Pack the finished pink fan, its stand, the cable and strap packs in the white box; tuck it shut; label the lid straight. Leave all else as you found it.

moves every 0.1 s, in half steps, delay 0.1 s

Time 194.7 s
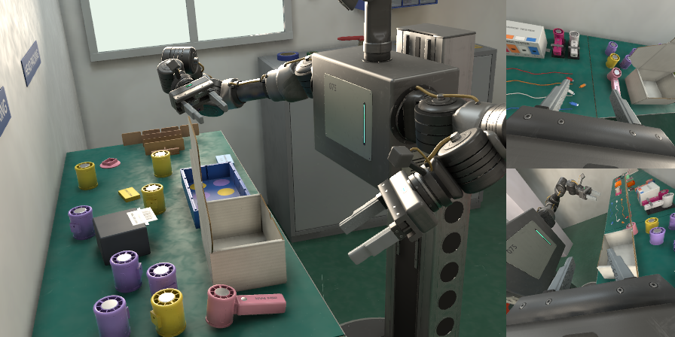C523 R462609585549529418413524457060e457624688 L520621439421561499496495600075e634595438

R427528561516538492500 L412560549506482474500
R427528561516538492500 L416560553504480474500
R425528563518538490500e526486538 L418560557504480474500e294514454
R425528563516538490500e536480546 L421560563506482474500e310480480
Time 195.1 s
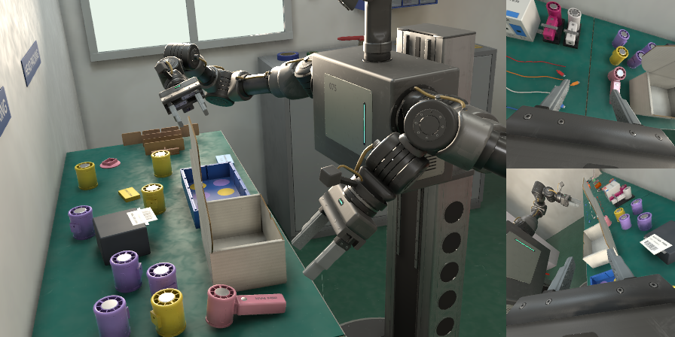C523 R447614597528537412407533484060e465621700 L503633450433574493482493598075e598600425

R427528563516538492500 L425558569506482474500e324448499
R429528565516538492500 L431554573504482474500e330434516
R429526565516536492500 L433552575504482474500e334428535
R427528565516538492500 L435556575506482474500e342434551
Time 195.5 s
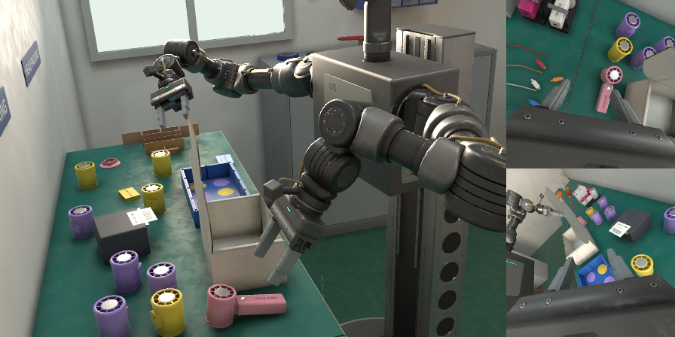C523 R433620610508545411409539512060e471616708 L488644464448585489469494595075e563588427

R427528565516538492500 L437556573506484476500e357440561
R431528565516538492500 L449544562504488480500e387452559
R435528565516538492500 L464530546504490486500e420466549
R437528565518538492500 L482516526e458482530
